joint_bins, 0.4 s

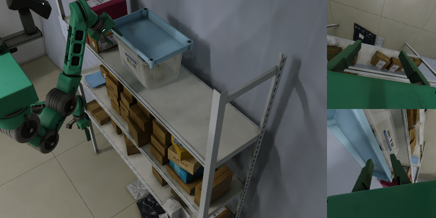R joints -22 23 83 46 57 -158 0, 530 -66 1665, 59 4 -81, -80 14 -58, 45. L joints -26 -22 22 90 36 -110 62, 320 82 1028, 0 0 -100, 0 100 0, 104. Torso joints 633. Base. Camera -66 -1250 2576, 40 56 -72, 81 -59 -1

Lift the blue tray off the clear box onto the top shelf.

139 218 88 35 143 136 104 109 128 130 124 130 128 127 128 255 128 128 128 128
